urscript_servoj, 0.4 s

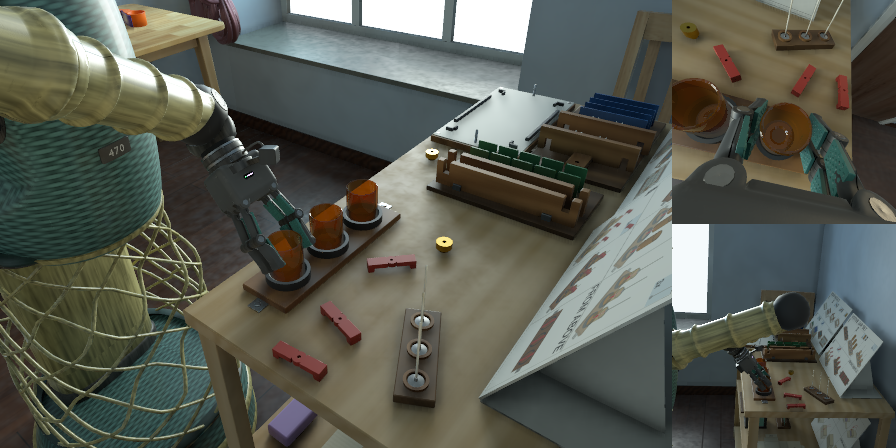R joints 119 22 62 141 60 83 131, 546 -2 864, 65 -8 -76, -13 -99 0, 53. Torso joints 511. Camera 954 -481 1343, -45 68 -57, 85 53 -4
servoj([2.0683, 0.3776, 1.0795, 2.4593, 1.0449, 1.4510, 2.2780])
rq_move(134)
set_torso([0.511])

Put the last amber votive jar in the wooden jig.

servoj([2.0643, 0.3765, 1.0756, 2.4592, 1.0384, 1.4503, 2.2805])
rq_move(157)
